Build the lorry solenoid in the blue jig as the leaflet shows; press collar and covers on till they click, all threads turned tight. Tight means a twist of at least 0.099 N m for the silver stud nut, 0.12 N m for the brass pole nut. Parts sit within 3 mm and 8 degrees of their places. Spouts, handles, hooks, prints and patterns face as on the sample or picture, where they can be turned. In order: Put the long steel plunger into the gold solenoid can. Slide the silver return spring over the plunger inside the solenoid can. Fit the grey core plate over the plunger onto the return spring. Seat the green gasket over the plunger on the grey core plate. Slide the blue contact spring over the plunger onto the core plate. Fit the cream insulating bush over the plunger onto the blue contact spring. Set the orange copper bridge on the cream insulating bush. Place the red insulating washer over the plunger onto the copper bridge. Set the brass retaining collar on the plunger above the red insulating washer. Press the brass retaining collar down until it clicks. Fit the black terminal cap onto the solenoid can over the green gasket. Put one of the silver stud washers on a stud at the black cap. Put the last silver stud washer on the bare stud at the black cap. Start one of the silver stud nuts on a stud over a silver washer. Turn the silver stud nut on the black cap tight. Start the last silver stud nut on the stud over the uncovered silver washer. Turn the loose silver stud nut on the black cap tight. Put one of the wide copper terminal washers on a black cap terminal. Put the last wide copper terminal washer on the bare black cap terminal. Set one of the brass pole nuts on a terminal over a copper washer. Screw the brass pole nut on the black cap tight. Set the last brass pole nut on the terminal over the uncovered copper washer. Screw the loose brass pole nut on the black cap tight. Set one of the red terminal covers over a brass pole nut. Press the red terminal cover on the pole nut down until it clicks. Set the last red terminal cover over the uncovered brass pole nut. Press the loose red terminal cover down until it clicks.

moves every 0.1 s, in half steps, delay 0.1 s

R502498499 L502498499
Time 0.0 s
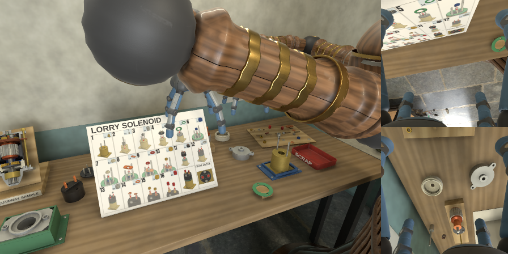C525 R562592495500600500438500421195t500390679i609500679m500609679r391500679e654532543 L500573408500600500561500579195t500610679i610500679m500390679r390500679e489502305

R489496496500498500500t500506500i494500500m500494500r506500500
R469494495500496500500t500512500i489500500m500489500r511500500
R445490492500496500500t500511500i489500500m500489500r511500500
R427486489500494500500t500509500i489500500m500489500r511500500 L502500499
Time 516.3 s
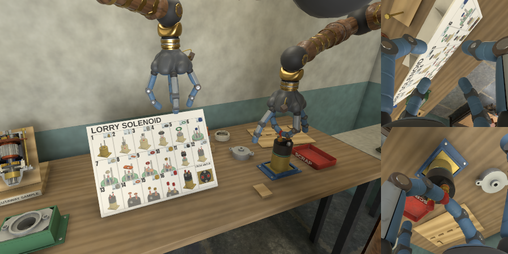C525 R585601432500600500468500595010t500485663i616500677m499515662r384500677e670503485 L484563424500600500599500516083t500551679i552500679m500449678r448500679e441471331

R504506499
R504508499
R502508499e503516497
R502508499e503516497
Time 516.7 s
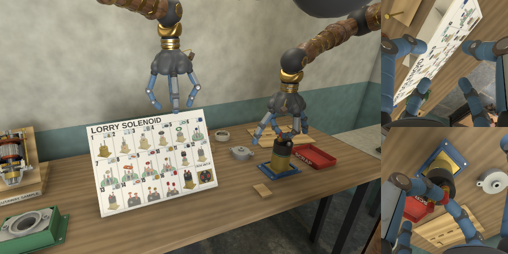C525 R585603432501600500468500595010t500485663i616500677m499515662r384500677e670505485 L484563424500600500599500516083t500551679i552500679m500449678r448500679e441471331

R502506499e500504500
hold
Rt500504497m501493496
hold
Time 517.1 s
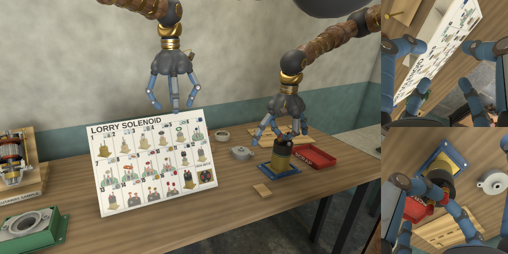C525 R585603432500600500468500595010t500485663i616500677m499515662r384500677e670505485 L484564424500600500599500516083t500551679i552500679m500449678r448500679e441471331

hold
R502500499t500502499m500497498
Rt500500501m499500500
Rt500499500m499501500
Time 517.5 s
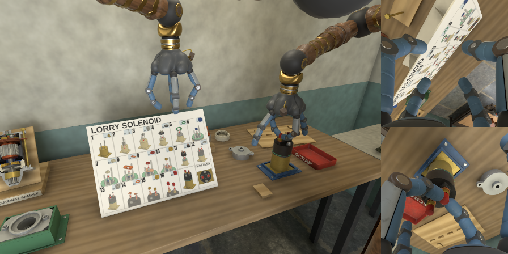C525 R585603432500600500468500595011t500485663i616500677m500515662r384500677e670505485 L484563424500600500599500516083t500551679i552500679m500449678r448500679e441471331

Rt500498500m499501500
Rt500497499m499502499
Rt500497500i502500499m500503500r498500499
Rt500497500m500503500
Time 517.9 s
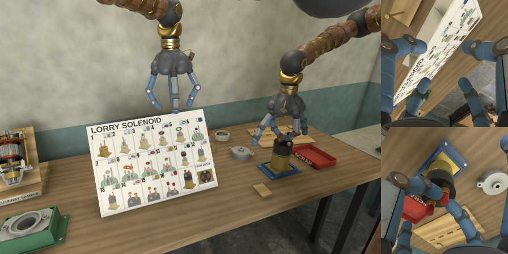C525 R585604432500600500468500595016t500482662i616500677m499517662r384500677e670505485 L484564424500600500599500516083t500551679i552500679m500449678r448500679e441471331

Ri509500496m500502500r492500496
R502494499i515500492r483500490
R502488499i517500490m501501500r483500490
R502482499i516500489r484500489
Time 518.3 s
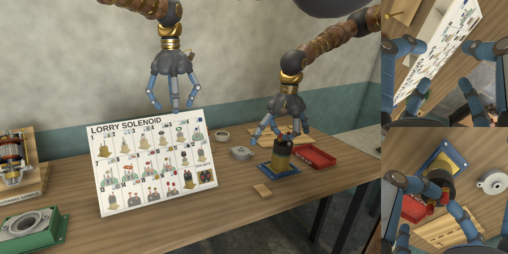C525 R585602432500600500468500595019t500480663i629500670m499519662r370500669e670505485 L484563424500600500599500516083t500551679i552500679m500449678r448500679e441471331

R502478499i513500491r487500490
R502480499t500505500i512500491m500496501r488500491
R502488499i508500494
R502494499t500505500m500495500
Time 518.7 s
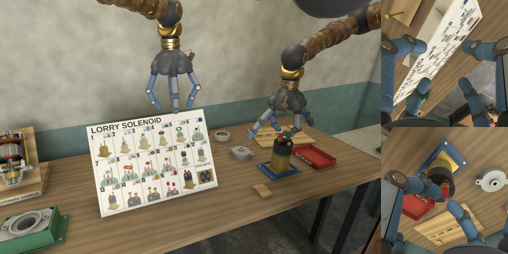C525 R585599432500600500468500595014t500484663i644500659m500517663r354500658e670502485 L484563424500600500599500516083t500551679i552500679m500449678r448500679e441471331

Rt500505500m500495500
R502502499t500505500m500495500
R501506498t500505500m500495500
R501508498t500505500m500495500
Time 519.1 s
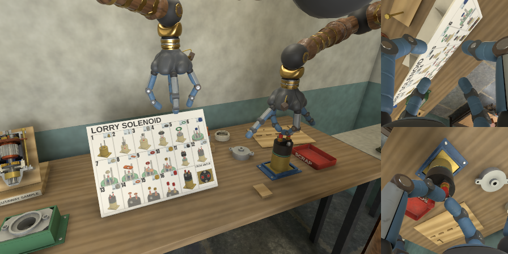C525 R585599432500600500468500595003t500490663i646500658m500512663r354500658e670502485 L484563424500600500599500516083t500551679i552500679m500449678r448500679e441471331

R502510499t500505500m500494499
R504510499t500501499m500498498
R504512499t500504496i496500504m500492494r502500502
R504516499t500509492i493500506m500485488r506500505
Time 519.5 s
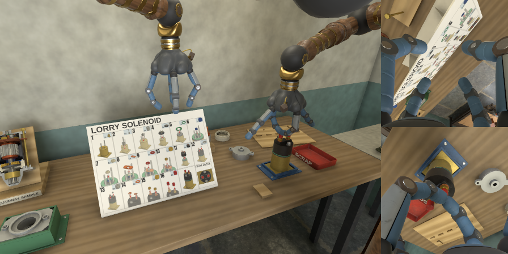C525 R584600432500600500468500595000t500493661i645500658m500508661r354500658e670503485 L484563423500600500599500516083t500551679i552500679m500449678r448500679e441471331

R504516499t500511492i492500506m500482486r510500508
R504518499i492500506r509500507
R504522499i492500506m500483488r508500506
R504522499500500500500i492500505r508500506
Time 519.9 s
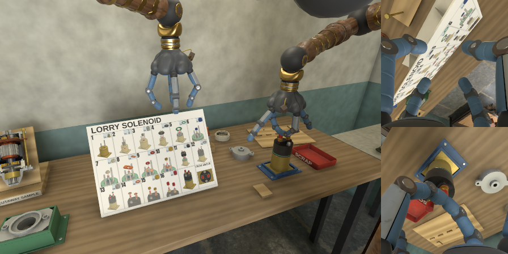C525 R584601432500600500468500595000t500493659i636500666m500508659r365500666e670503485 L484563423500600500599500516083t500551679i552500679m500449678r448500679e441471331

Ri492500505r508500505
Ri492500505r508500505
Ri492500505
Ri491500505r507500504
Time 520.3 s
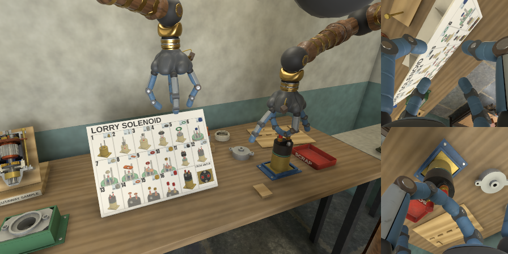C525 R584601432500600500468500595000t500493659i626500672m500508659r374500672e670503485 L484564423500600500599500516083t500551679i552500679m500449678r448500679e441472331

R504518499
R504510499i494500503
R504504499i495500502r503500501
R504498499
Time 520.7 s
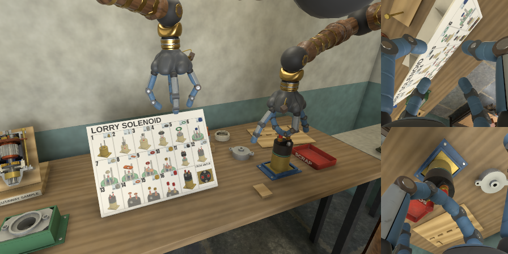C525 R584601432500600500468500595000t500493660i618500676m500507660r379500675e670503485 L484564424500600500599500516083t500551679i552500679m500449678r448500679e441472331

R505490497m500483487r502500501
R505482497r504500501
R504470499t500507493i503500499m500487488r501500500e506488502
R506458500t500493499i514500493m500502496r488500493e512480503
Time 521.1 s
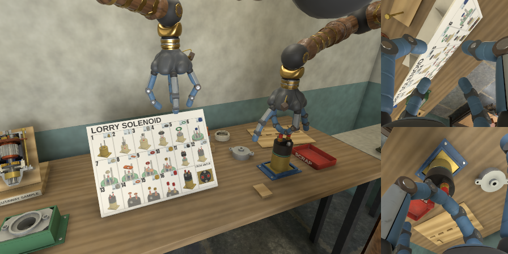C525 R585597432500600500468500595000t500493661i616500677m500507661r383500676e671501485 L484563424500600500599500516083t500551679i552500679m500449678r448500679e441471331

R510446501t500481502i522500487m500521502r478500488e513468504
R516438503t500476503i521500487m500528504r481500488e518462503
R518440503t500479504i516500489r484500489
R516446503i511500491m500513503r489500491
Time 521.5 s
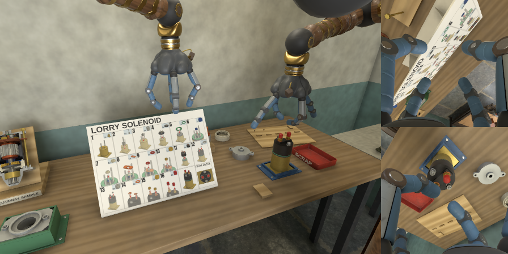C525 R587584433500600500468500595040t500470663i640500663m500530663r362500664e675493486 L484563424500600500599500516083t500551679i552500679m500449678r448500679e441471331

R514458502
R510470503
R508482502i505500496
Ri505500496
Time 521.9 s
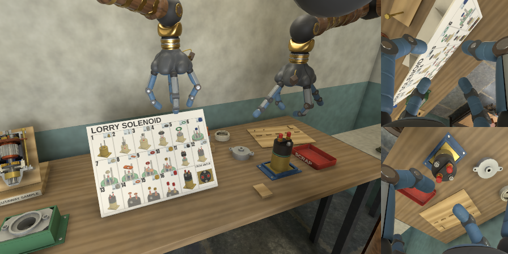C525 R589577434500600500468500595049t500466664i642500661m500534664r354500658e677488486 L484563424500600500599500516083t500551679i552500679m500449678r448500679e441471331

hold
Ri501500499
hold
hold
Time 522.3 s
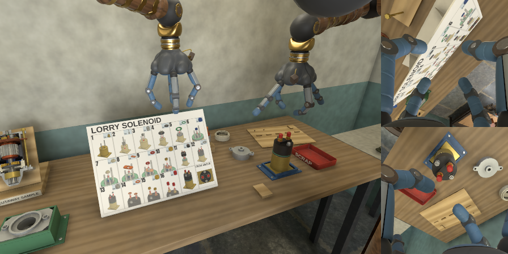C525 R589577434500600500468500595049t500466664i645500659m500534664r354500658e677488486 L484563424500600500599500516083t500551679i552500679m500449678r448500679e441471331

hold
hold
hold
hold
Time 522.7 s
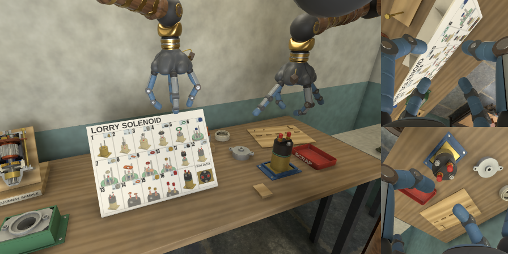C525 R589577434500600500468500595049t500466664i645500659m500534664r354500658e677488486 L484563424500600500599500516083t500551679i552500679m500449678r448500679e441471331

done
